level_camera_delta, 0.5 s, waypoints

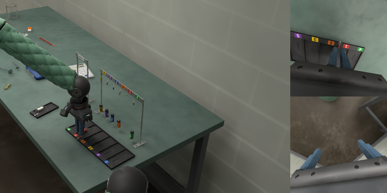R 3 785 544, 0 100 0, 1 0 100, 110. L -202 947 1196, 0 100 0, -69 0 73, 10. Camera 998, 4 54 84, 100 -7 0

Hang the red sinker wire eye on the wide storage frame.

R500500500 L499513501
